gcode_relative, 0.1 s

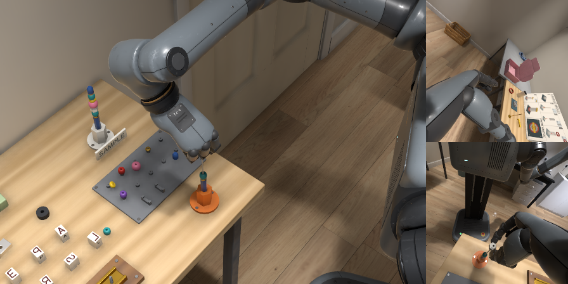R 469 29 190, 3 -28 -96, -87 46 -16, 3, tips 16 33 123, 25 60 125, 6 45 64, -14 43 57. L 246 505 343, 95 -18 -27, -7 -92 39, 96, tips 17 13 122, 29 -106 123, 6 -107 125, -18 -107 121. Base. Camera 227 724 1099, 19 -60 -77, -95 -30 0

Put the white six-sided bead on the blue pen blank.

T1 G91 G1 X-0.5 Y0.8 Z-2.1 A0.1 B1.0 C0.0 S0.6
T1 M100 (middle) 0.0 -1.0 0.2
T1 M100 (ring) 0.0 -0.5 2.1
